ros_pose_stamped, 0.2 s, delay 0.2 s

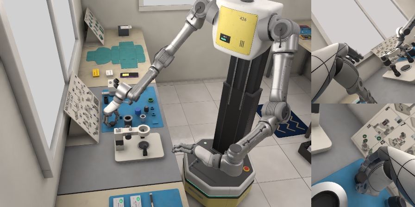R 666 -428 774, 1 0 -100, 98 -19 1, 29, tips 14 25 134, 25 70 135, 7 70 135, -11 45 62. L 672 157 927, 30 -68 -67, -27 61 -74, 104, tips 9 10 133, 25 -112 135, 6 -113 135, -11 -113 131. Base. Camera 1396 696 1891, -57 -57 -59, -71 70 1
right_pose: {position: {x: 0.6663, y: -0.4281, z: 0.7735}, orientation: {x: 0.771, y: 0.637, z: 0.004, w: 0.000}}
right_gripper: {position: 0.0287}
right_thumb: {thumb_x: 0.0144, thumb_y: 0.0252, thumb_z: 0.1342}
right_index: {index_x: 0.0253, index_y: 0.0702, index_z: 0.1347}
right_middle: {middle_x: 0.0070, middle_y: 0.0699, middle_z: 0.1350}
right_ring: {ring_x: -0.0106, ring_y: 0.0446, ring_z: 0.0622}
left_pose: {position: {x: 0.6720, y: 0.1566, z: 0.9275}, orientation: {x: -0.189, y: 0.893, z: -0.398, w: 0.086}}
left_gripper: {position: 0.1037}
left_thumb: {thumb_x: 0.0088, thumb_y: 0.0100, thumb_z: 0.1331}
left_index: {index_x: 0.0249, index_y: -0.1124, index_z: 0.1349}
left_middle: {middle_x: 0.0065, middle_y: -0.1126, middle_z: 0.1353}
left_ring: {ring_x: -0.0114, ring_y: -0.1133, ring_z: 0.1313}
base: {forward: 0.0000, left: 0.0000, turn_left: 0.000}

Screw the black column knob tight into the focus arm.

right_pose: {position: {x: 0.6741, y: -0.4157, z: 0.8177}, orientation: {x: 0.731, y: 0.682, z: 0.002, w: 0.002}}
right_gripper: {position: 0.0141}
right_thumb: {thumb_x: 0.0155, thumb_y: 0.0384, thumb_z: 0.1317}
right_index: {index_x: 0.0245, index_y: 0.0642, index_z: 0.1332}
right_middle: {middle_x: 0.0066, middle_y: 0.0625, middle_z: 0.1323}
right_ring: {ring_x: -0.0106, ring_y: 0.0469, ring_z: 0.0604}
left_pose: {position: {x: 0.6718, y: 0.1567, z: 0.9276}, orientation: {x: -0.189, y: 0.894, z: -0.398, w: 0.086}}
left_thumb: {thumb_x: 0.0088, thumb_y: 0.0099, thumb_z: 0.1331}
left_middle: {middle_x: 0.0065, middle_y: -0.1125, middle_z: 0.1353}
